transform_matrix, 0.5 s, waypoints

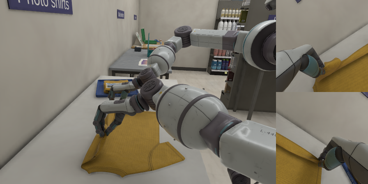R 852 -166 43, 36 -1 -93, 93 -1 36, 0, tips 22 46 154, 30 64 155, 6 62 154. L 812 188 99, 34 0 -94, -94 2 -34, 0, tips 20 -48 154, 25 -67 155, 5 -62 155. Base. Camera 642 790 494, 7 -93 -36, -100 -9 3
right matrix: 0.016 0.934 0.356 0.852 1.000 -0.012 -0.014 -0.166 -0.009 0.356 -0.934 0.043; gripper: 0.000; thumb: 0.022 0.046 0.154; index: 0.030 0.064 0.155; middle: 0.006 0.062 0.154
left matrix: -0.017 -0.939 0.343 0.812 -1.000 0.017 -0.002 0.188 -0.005 -0.343 -0.939 0.099; gripper: 0.000; thumb: 0.020 -0.048 0.154; index: 0.025 -0.067 0.155; middle: 0.005 -0.062 0.155
base: 0.000 0.000 0.000

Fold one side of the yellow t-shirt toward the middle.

right matrix: 0.017 0.900 0.435 0.840 1.000 -0.011 -0.017 -0.166 -0.011 0.435 -0.900 0.040; thumb: 0.025 0.081 0.139; index: 0.028 0.040 0.145; middle: 0.007 0.054 0.150
left matrix: -0.016 -0.908 0.418 0.776 -1.000 0.019 0.004 0.189 -0.011 -0.418 -0.908 0.075; thumb: 0.025 -0.082 0.139; index: 0.029 -0.044 0.145; middle: 0.007 -0.050 0.149
